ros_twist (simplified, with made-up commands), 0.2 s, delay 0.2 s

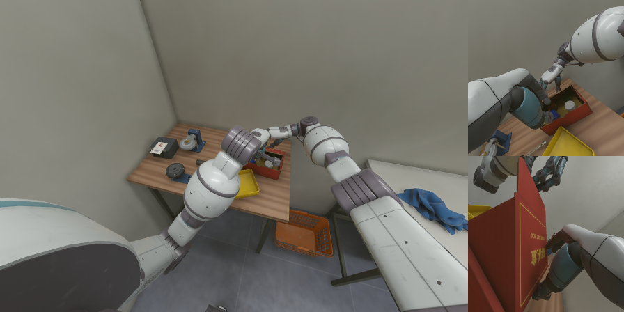R 800 131 105, -2 60 -80, -45 71 54, 104, tips 21 -5 153, 29 120 155, 6 120 154. L 603 105 223, 28 0 -96, -96 1 -28, 20, tips 22 -38 153, 30 -77 155, 6 -79 154. Base. Head 22 46. Camera 138 29 681, 65 26 -72, 37 -93 0

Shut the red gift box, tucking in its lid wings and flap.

right_twist: {linear: {x: -0.001, y: 0.003, z: -0.001}, angular: {x: 0.01, y: 0.01, z: 0.04}}
right_gripper: {position: 0.104}
right_thumb: {thumb_x: 0.000, thumb_y: 0.000, thumb_z: 0.000}
right_index: {index_x: 0.000, index_y: 0.000, index_z: 0.000}
right_middle: {middle_x: 0.000, middle_y: 0.000, middle_z: 0.000}
left_twist: {linear: {x: 0.021, y: -0.019, z: 0.006}, angular: {x: -0.03, y: -0.60, z: 0.00}}
left_gripper: {position: 0.008}
left_thumb: {thumb_x: 0.001, thumb_y: -0.010, thumb_z: 0.000}
left_index: {index_x: 0.000, index_y: 0.018, index_z: 0.000}
left_middle: {middle_x: 0.000, middle_y: 0.010, middle_z: 0.000}
cmd_vel: {linear: {x: 0.000, y: 0.000}, angular: {z: 0.00}}
head: {pan: 0.00, tilt: 0.00}
